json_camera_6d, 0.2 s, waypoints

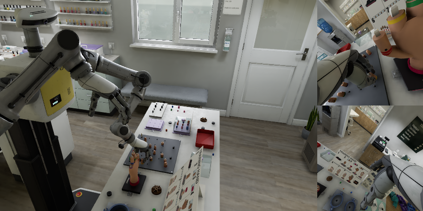R -159 29 715, -1 87 49, 97 13 -20, 104, tips 9 -10 133, 25 112 135, 7 113 135, -11 113 131. L -97 318 1295, -1 87 49, -100 1 -4, 10, tips 16 -37 134, 26 -61 136, 7 -65 136, -11 -43 66. Base. Camera 951, 1 -87 -49
{"right": {"position": [-0.159, 0.029, 0.715], "rotation": [0.240, -0.476, 0.846, 0.971, 0.130, -0.203], "gripper": 0.104, "thumb": [0.009, -0.010, 0.133], "index": [0.025, 0.112, 0.135], "middle": [0.007, 0.113, 0.135], "ring": [-0.011, 0.113, 0.131]}, "left": {"position": [-0.097, 0.318, 1.295], "rotation": [0.043, 0.492, -0.870, -0.999, 0.014, -0.042], "gripper": 0.010, "thumb": [0.016, -0.037, 0.134], "index": [0.026, -0.061, 0.136], "middle": [0.007, -0.065, 0.136], "ring": [-0.011, -0.043, 0.066]}, "base": [0.000, 0.000, 0.000]}

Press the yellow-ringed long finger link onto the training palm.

{"right": {"position": [-0.159, 0.029, 0.715], "rotation": [0.240, -0.476, 0.846, 0.971, 0.129, -0.203], "gripper": 0.104, "thumb": [0.009, -0.010, 0.133], "index": [0.025, 0.112, 0.135], "middle": [0.007, 0.113, 0.135], "ring": [-0.011, 0.113, 0.131]}, "left": {"position": [-0.097, 0.306, 1.288], "rotation": [0.044, 0.492, -0.870, -0.999, 0.014, -0.042], "gripper": 0.000, "thumb": [0.016, -0.043, 0.133], "index": [0.025, -0.058, 0.135], "middle": [0.007, -0.061, 0.134], "ring": [-0.011, -0.044, 0.065]}, "base": [0.000, 0.000, 0.000]}
